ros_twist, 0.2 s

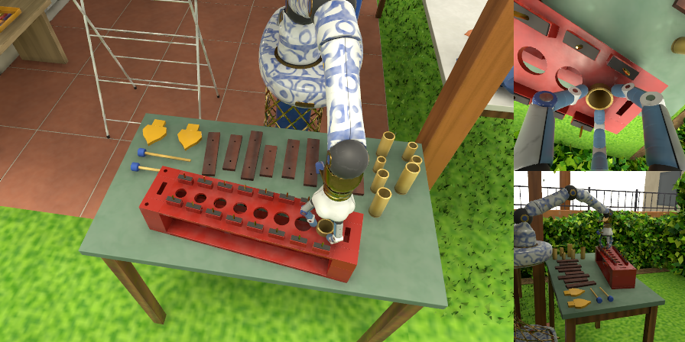R 647 116 136, -1 -1 -100, 13 99 -1, 41, tips 0 -28 146, 25 15 146, -25 15 146. Base. Camera 1091 16 901, -60 -9 -79, -15 99 0

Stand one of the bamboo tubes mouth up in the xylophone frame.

twist: {linear: {x: 0.000, y: 0.000, z: 0.036}, angular: {x: 0.00, y: 0.00, z: 0.00}}
gripper: {position: 0.050}
thumb: {thumb_x: 0.000, thumb_y: -0.029, thumb_z: 0.000}
index: {index_x: 0.019, index_y: 0.012, index_z: 0.000}
middle: {middle_x: -0.019, middle_y: 0.007, middle_z: 0.000}
cmd_vel: {linear: {x: 0.000, y: 0.000}, angular: {z: 0.00}}
